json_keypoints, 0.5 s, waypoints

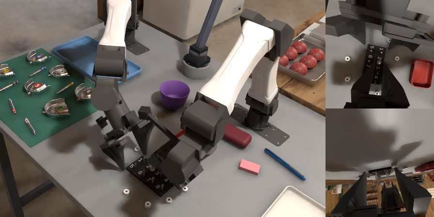R 443 177 13, -4 72 -70, -100 -5 1, 74. L 426 233 50, 3 -46 -89, -100 -6 0, 22. Camera 881 644 715, -58 -51 -64, -71 70 9
{"right": {"points": [448.0, 90.9, 96.8, 490.3, 179.2, 13.0, 396.4, 174.5, 13.5]}, "left": {"points": [423.1, 287.8, 156.2, 405.2, 231.8, 49.6, 447.1, 234.2, 49.5]}}

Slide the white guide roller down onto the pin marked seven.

{"right": {"points": [448.9, 92.3, 96.1, 479.8, 180.3, 13.0, 410.2, 177.2, 13.0]}, "left": {"points": [423.3, 287.7, 156.3, 405.3, 231.7, 49.6, 447.1, 234.1, 49.5]}}
